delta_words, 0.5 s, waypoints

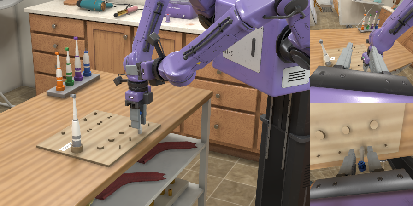R -53 693 1546, 0 100 0, 46 0 89, 30. L -52 461 1420, -57 25 79, 81 1 58, 42. Base. Camera 742, 0 37 93, 100 0 0

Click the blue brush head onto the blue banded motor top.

R down 26 tipaway 0 L away 1 tipaway 0
